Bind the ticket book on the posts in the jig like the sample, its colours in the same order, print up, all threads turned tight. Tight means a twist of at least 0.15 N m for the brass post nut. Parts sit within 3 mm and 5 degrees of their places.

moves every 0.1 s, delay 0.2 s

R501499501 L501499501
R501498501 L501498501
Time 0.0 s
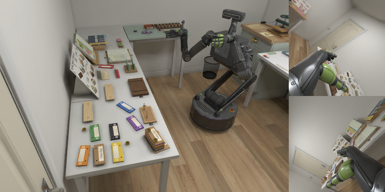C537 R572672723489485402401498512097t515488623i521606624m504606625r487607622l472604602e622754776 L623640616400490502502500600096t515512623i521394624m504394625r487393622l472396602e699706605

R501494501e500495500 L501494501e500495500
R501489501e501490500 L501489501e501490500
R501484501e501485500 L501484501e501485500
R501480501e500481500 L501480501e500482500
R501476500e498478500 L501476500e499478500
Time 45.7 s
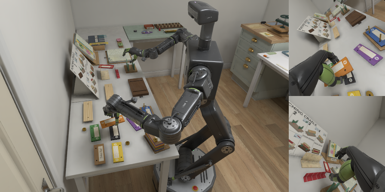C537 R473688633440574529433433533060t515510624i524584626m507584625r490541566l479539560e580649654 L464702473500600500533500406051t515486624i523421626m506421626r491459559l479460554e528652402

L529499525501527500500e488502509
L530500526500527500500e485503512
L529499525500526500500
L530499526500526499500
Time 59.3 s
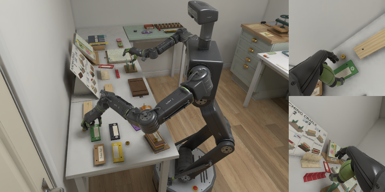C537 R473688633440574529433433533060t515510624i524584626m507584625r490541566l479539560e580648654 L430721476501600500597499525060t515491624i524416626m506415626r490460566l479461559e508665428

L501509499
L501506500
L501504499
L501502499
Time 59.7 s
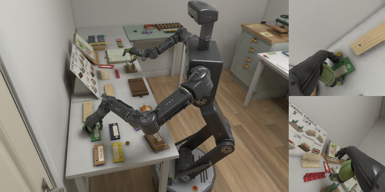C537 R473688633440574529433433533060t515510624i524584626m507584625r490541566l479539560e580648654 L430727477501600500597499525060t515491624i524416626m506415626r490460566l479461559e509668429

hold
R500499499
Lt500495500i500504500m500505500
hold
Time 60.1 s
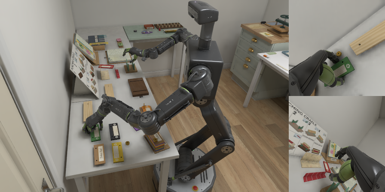C537 R473688633440574529433433533060t515510624i524584626m507584625r490541566l479539560e580648654 L430728477500600500597500525060t515491624i524416626m506416625r490460566l479461559e509668429

Lt500495500i500504500m500505500
Lt500496500i500505500m500505500
Lt500501500m500501500
Li500505500
Li500505500
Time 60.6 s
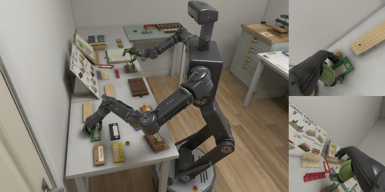C537 R473688633440574529433433533060t515510624i524584626m507584625r490541566l479539560e580648654 L430728477500600500597500525052t515486624i524419626m506420625r490460566l479461559e509668429

Li500505500
Li500505500
Lt500497500i500501500m500501500
Lt501493499i500503499m500503499r500500498l500500498
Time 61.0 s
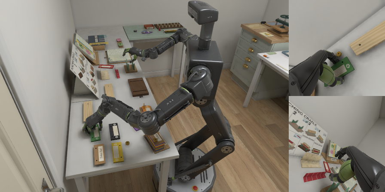C537 R473688633440574529433433533060t515510624i524584626m507584625r490541566l479539560e580648654 L430728477500600500597500525053t515488624i524421626m506420625r490460566l479461559e509668429

Lr500500497
Lt500494500i499504500m500503500l500500497
Lt500495500r500500497
Lm500503500r500500497l501499498
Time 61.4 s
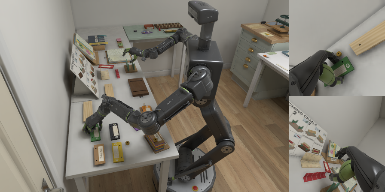C537 R473688633440574529433433533060t515510624i524584626m507584625r490541566l479539560e580648654 L430728477500600500597500525051t515486624i524420625m506421625r490460564l479460557e509668429

Ll501499498
hold
L502501499i500504499r500499498l500500498
L502498499
L501494499e497494500
L500487499
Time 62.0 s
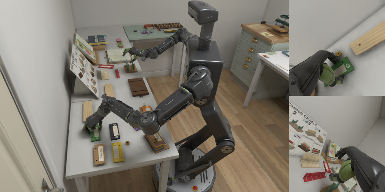C537 R473688633440574529433433533060t515510624i524584626m507584625r490541566l479539560e580648654 L430728477500600500597500525051t515486624i524421626m506421625r490460560l479459554e509668429

L501481500
L502472500
L502463498
L504458496500501499500
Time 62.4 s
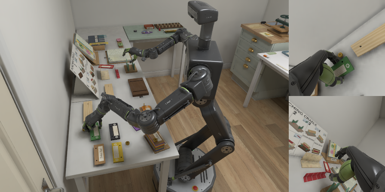C537 R473688633440574529433433533060t515510624i524584626m507584625r490541566l479539560e580648654 L430723477501600500597499525051t515487624i524421625m506421625r490459559l478460553e508664428

L507459491500502499500
L515469481500505500500
L523480470500507500500e522485466
L528490462500508500500
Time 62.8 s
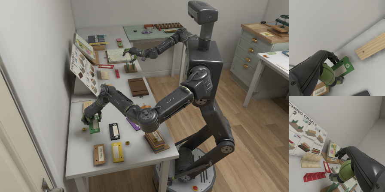C537 R473688633440574529433433533060t515510624i524584626m507584625r490541566l479539560e580648654 L432706475501600500597499523051t515487624i524421625m506421625r490459559l478460553e510658421

L530497459500509500500
L531501460501509499500
L531501460501509499500
L531501460500509500500
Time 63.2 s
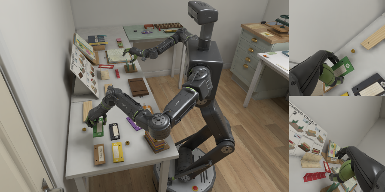C537 R473688633440574529433433533060t515510624i524584626m507584625r490541566l479539560e580648654 L444703458501600500599499511051t515487624i524421625m506421625r490459559l478460553e525653404

L531501460500509500500
L531501460500510499500
L530500462500509499500
L525500468500507500500
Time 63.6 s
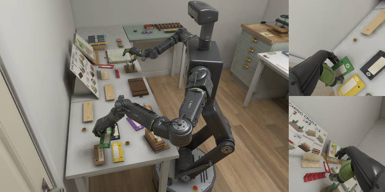C537 R473688633440574529433433533060t515510624i524584626m507584625r490541566l479539560e580649654 L455703443501600500600499499051t515487624i524421625m506421625r490459559l478460553e540647395

L519500476500505500500
L511500488500503500500
hold
hold
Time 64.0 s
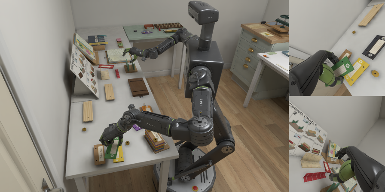C537 R473688633440574530433433533060t515510624i524584626m507584625r490541566l479539560e580649654 L465703428501600500599499488051t515487624i524421625m506421625r490459559l478460553e555639390

hold
hold
hold
Lt499494499m500503499r500499499
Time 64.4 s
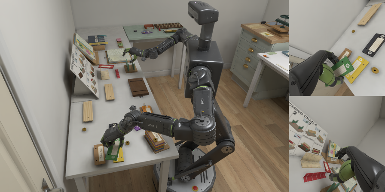C537 R473688633440574529433433533060t515510624i524584626m507584625r490541566l479539560e580649654 L466704428501600500599499487051t515487624i524421625m506421625r490459559l478460553e556639389

L501499501
hold
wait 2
B500498501
B500492504
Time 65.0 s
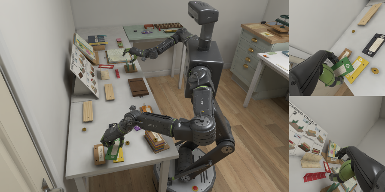C537 R473688633440574529433433533060t515510624i524584626m507584625r490541566l479539560e580649654 L466704428501600500599499487051t514487624i524422625m506421625r490458559l479460553e556639389

B501484508
L502497503500500500500 B501475512
B501467516
B502460520
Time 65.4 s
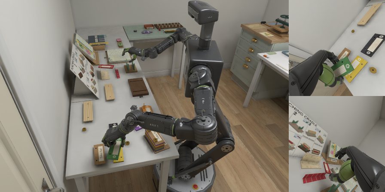C537 R471687635439574529433433531060t515510624i524584626m507584625r490541566l479539560e578649657 L468704429501600500599499489051t514487624i524422625m506421625r490458559l479460553e558639392

Lt501494500i500503500 B503453523
B503447526
B503443529
B504439531
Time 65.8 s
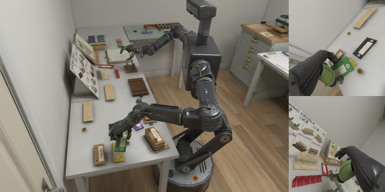C537 R466688646438574525431433527060t515510624i524584626m507584625r490541566l479539560e572649673 L475704441501600500600499495051t514487624i524422625m506421625r490458559l479460553e566639407

B504436531
B504435532
B504434533
B504435533
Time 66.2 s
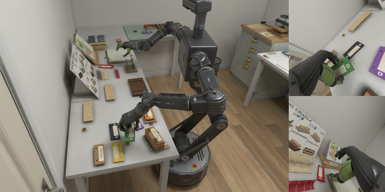C537 R457688661436574519429433521060t515510624i524584626m507584625r490541566l479539560e560649697 L485704458501600500600499504051t514487624i524422625m506421625r490458559l479460553e578639432

B504436532
B503440530
B503444528
B503448526
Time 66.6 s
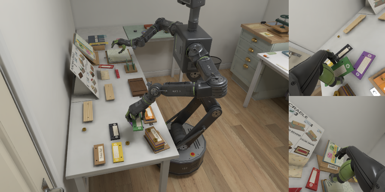C537 R444688678434574511427433513060t515510624i524584626m507584625r490541566l479539560e540649727 L494703479501600500599499515051t514487624i524422625m506421625r490458559l479460553e591639466

B502455522
B502460519
B502468516
B501476512
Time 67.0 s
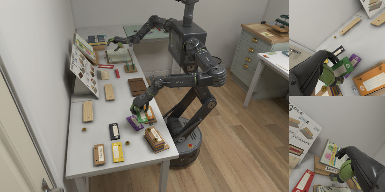C537 R435688687433574507426433508060t515510624i524584626m507584625r490541566l479539560e530649740 L498703491501600500598499521051t514487624i524422625m506421625r490458559l479460553e595639482

B500485508
B500493503
hold
Lt502494500
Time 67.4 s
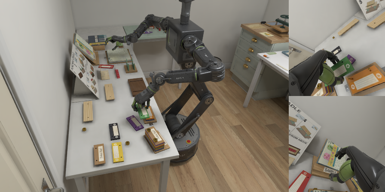C537 R431688691433574505426433506060t515510624i524584626m507584625r490541566l479539560e523649749 L500703497501600500597499525051t514487624i524422625m506421625r490458559l479460553e598639494

hold
hold
hold
hold
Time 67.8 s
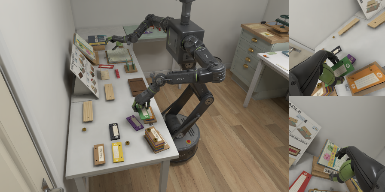C537 R431687690433574505426433506060t515510624i524584626m507584625r490541566l479539560e523649749 L500704497501600500597499525051t516487624i524421625m506421625r490458559l479460553e598639494

hold
hold
L505499509499501500500
L509500519t499494500
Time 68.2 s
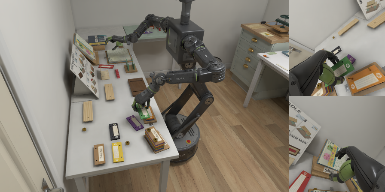C537 R431688690433574505426433506060t515510624i524584626m507584625r490541566l479539560e523649749 L500704497501600500597499525051t516487625i524421625m506421625r490458559l479460553e598639494

L514500528498502501500
L516501534498503501500
L515503534498503501500
L513506528499502500500
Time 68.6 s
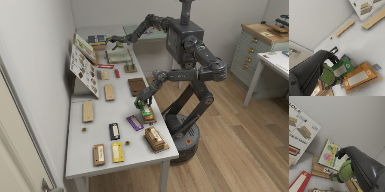C537 R431688690433574505426433506060t515510624i524584626m507584625r490541566l479539560e523649749 L504704506500600498598500522051t515487625i524422625m506421625r490458559l479460553e600637494

L508507517499502500500
L503506506500501500500
L501503501
L501501500
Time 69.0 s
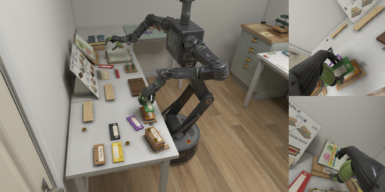C537 R431688690433574505426433506060t515510624i524584626m507584625r490541566l479539560e523649749 L509707516499600496598501519051t515487625i524422625m506421625r490458559l479460553e602636495

hold
hold
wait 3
L501500501500499500500
L501501501
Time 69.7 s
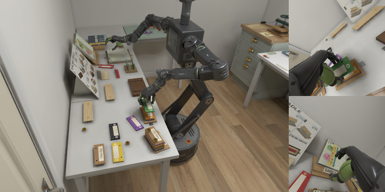C537 R431688690433574505426433506060t515510624i524584626m507584625r490541566l479539560e523649749 L509707516500600497598501519051t515487625i524422625m506421625r490458559l479460553e602637495

L502501501499499500500
hold
hold
hold
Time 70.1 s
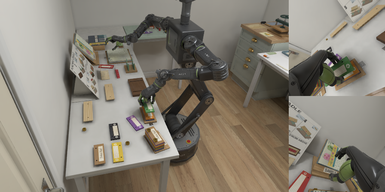C537 R431688690433574505426433506060t515510624i524584626m507584625r490541566l479539560e523649749 L509708516500600497598501520051t515487625i524422625m506421625r490458559l479460553e601637495

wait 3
L500500501
L500501501
L501502501
L501502500
L501502500
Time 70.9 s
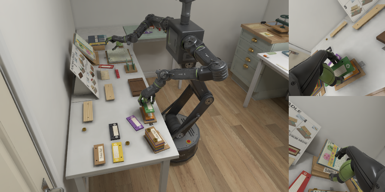C537 R431688690433574505426433506060t515510624i524584626m507584625r490541566l479539560e523649749 L509709516500600497598501520051t515487625i524422625m506421625r490458559l479460553e601637495

L501502500
L501503501
L501503501
L500502500
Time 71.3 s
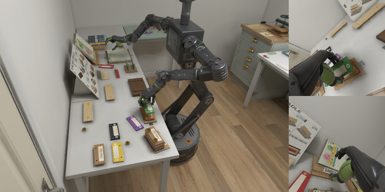C537 R431688690433574505426433506060t515510624i524584626m507584625r490541566l479539560e523649749 L509710516500600496598501520051t515487625i524422625m506421625r490458559l479460553e601637495

hold
L501499501
hold
hold
hold
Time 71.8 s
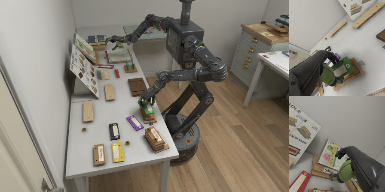C537 R431688690433574505426433506060t515510624i524584626m507584625r490541566l479539560e523649749 L509711516500600497598501520051t515487625i524422625m506421625r490458559l479460553e600638494

L502501501500500503500
L503503502499500506500
L504504502499500505500
L502503502
L501502500
